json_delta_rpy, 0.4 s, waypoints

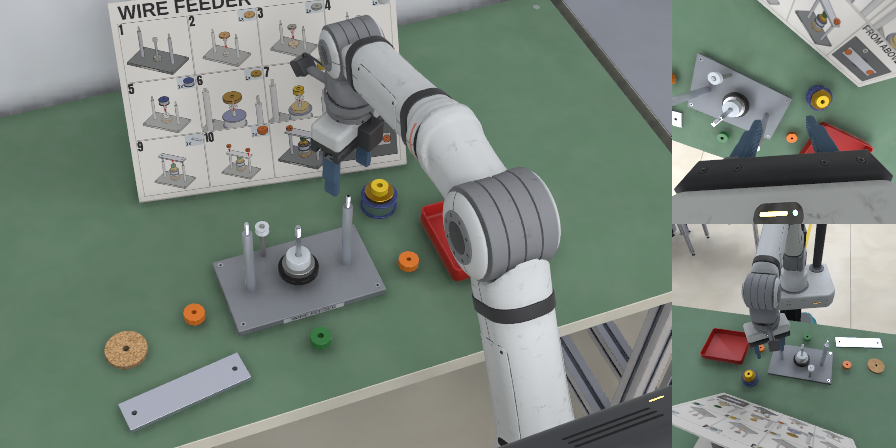R 626 -133 992, 0 0 -100, 28 -96 0, 61. Camera -191 506 2099, 52 -39 -76, -59 -81 2

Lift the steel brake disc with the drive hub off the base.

{"arm": {"position": {"x": -21.9, "y": 84.0, "z": -6.0}, "rotation": {"roll": 0.1, "pitch": 0.0, "yaw": 36.1}}}
